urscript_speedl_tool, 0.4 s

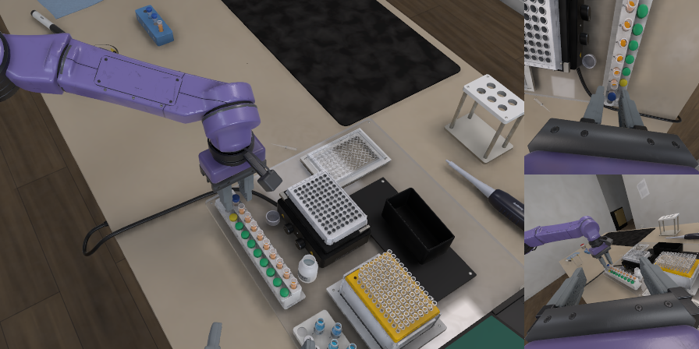R -6 572 196, 10 10 99, 97 20 -12, 94. L -52 731 509, 0 100 0, -85 0 -52, 28. Camera 806, -1 80 60, 100 1 0

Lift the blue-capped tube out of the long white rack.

speedl(in_tool([0.000, 0.000, 0.000, 0.00, 0.00, 0.00]), a=5) # right
rq_move(0) # right
speedl(in_tool([0.000, 0.000, 0.000, 0.00, 0.00, 0.00]), a=5) # left
rq_move(234) # left
